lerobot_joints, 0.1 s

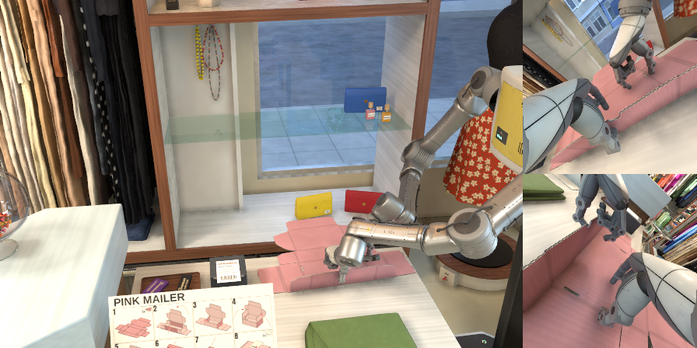R joints 23 28 -64 94 -4 -65 75, 554 -101 18, 0 0 -100, 100 1 0, 38, tips 12 13 133, 14 88 134, 7 47 76, -11 44 68. L joints 52 22 -66 62 100 -42 -61, 652 0 48, 2 -16 -99, -7 98 -16, 24, tips 15 -24 122, 17 -82 123, 6 -47 80, -11 -44 71. Torso joints 920. Base. Camera 1057 1336 1118, -11 -89 -45, -99 13 -3
{"right_j1.pos": 22.6, "right_j2.pos": 27.6, "right_j3.pos": -64.1, "right_j4.pos": 94.3, "right_j5.pos": -3.8, "right_j6.pos": -65.5, "right_j7.pos": 74.6, "right_grip.pos": 37, "right_thumb_x.pos": 12.5, "right_thumb_y.pos": 12.8, "right_thumb_z.pos": 133.3, "right_index_x.pos": 14.1, "right_index_y.pos": 87.8, "right_index_z.pos": 134.4, "right_middle_x.pos": 7.0, "right_middle_y.pos": 47.0, "right_middle_z.pos": 76.1, "right_ring_x.pos": -10.7, "right_ring_y.pos": 44.0, "right_ring_z.pos": 67.6, "left_j1.pos": 51.5, "left_j2.pos": 22.5, "left_j3.pos": -65.7, "left_j4.pos": 62.2, "left_j5.pos": 99.6, "left_j6.pos": -42.4, "left_j7.pos": -61.1, "left_grip.pos": 23, "left_thumb_x.pos": 15.4, "left_thumb_y.pos": -24.5, "left_thumb_z.pos": 122.3, "left_index_x.pos": 16.7, "left_index_y.pos": -81.7, "left_index_z.pos": 123.5, "left_middle_x.pos": 6.4, "left_middle_y.pos": -47.0, "left_middle_z.pos": 80.2, "left_ring_x.pos": -10.7, "left_ring_y.pos": -43.5, "left_ring_z.pos": 71.4, "t1.pos": 920.2, "forward.pos": 0.0, "left.pos": 0.0, "turn_left.pos": 0.0}

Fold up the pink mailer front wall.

{"right_j1.pos": 22.1, "right_j2.pos": 27.1, "right_j3.pos": -64.7, "right_j4.pos": 91.8, "right_j5.pos": -4.5, "right_j6.pos": -63.4, "right_j7.pos": 75.1, "right_grip.pos": 35, "right_thumb_x.pos": 12.5, "right_thumb_y.pos": 15.4, "right_thumb_z.pos": 133.6, "right_index_x.pos": 16.1, "right_index_y.pos": 86.3, "right_index_z.pos": 135.2, "right_middle_x.pos": 7.0, "right_middle_y.pos": 47.0, "right_middle_z.pos": 76.3, "right_ring_x.pos": -10.7, "right_ring_y.pos": 44.1, "right_ring_z.pos": 67.4, "left_j1.pos": 52.3, "left_j2.pos": 22.3, "left_j3.pos": -65.7, "left_j4.pos": 59.8, "left_j5.pos": 102.0, "left_j6.pos": -44.8, "left_j7.pos": -64.5, "left_grip.pos": 27, "left_thumb_x.pos": 15.0, "left_thumb_y.pos": -21.1, "left_thumb_z.pos": 122.2, "left_index_x.pos": 16.5, "left_index_y.pos": -81.7, "left_index_z.pos": 123.3, "left_middle_x.pos": 6.5, "left_middle_y.pos": -47.0, "left_middle_z.pos": 80.0, "left_ring_x.pos": -10.7, "left_ring_y.pos": -43.5, "left_ring_z.pos": 71.7, "t1.pos": 919.4, "forward.pos": 0.0, "left.pos": 0.1, "turn_left.pos": 0.0}
